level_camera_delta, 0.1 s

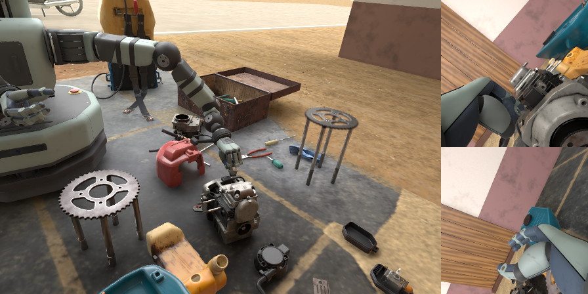R -346 224 528, 96 -29 0, 11 37 -92, 34, tips 13 16 105, 19 63 105, 6 62 105, -9 34 55. L 67 493 681, 25 82 -52, -33 58 74, 0, tips 18 -37 68, 14 -40 104, 5 -37 62, -8 -34 56. Camera 646, 3 51 86, 100 -6 0

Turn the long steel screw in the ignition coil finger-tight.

R500500500500500500499t500499500i500500500m500500500r500500499 L496502498500500500500t500500500i500499500m500500500r500500500
